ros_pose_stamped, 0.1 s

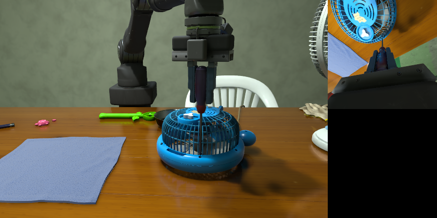R 729 303 189, 0 0 -100, 36 93 0, 23. Camera 1200 269 297, -96 -9 -27, -9 100 -2
pose: {position: {x: 0.7288, y: 0.3033, z: 0.1885}, orientation: {x: 0.182, y: 0.983, z: 0.000, w: 0.000}}
gripper: {position: 0.0228}

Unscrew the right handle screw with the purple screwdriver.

pose: {position: {x: 0.7288, y: 0.3033, z: 0.1895}, orientation: {x: 0.431, y: 0.902, z: 0.000, w: 0.000}}
gripper: {position: 0.0132}
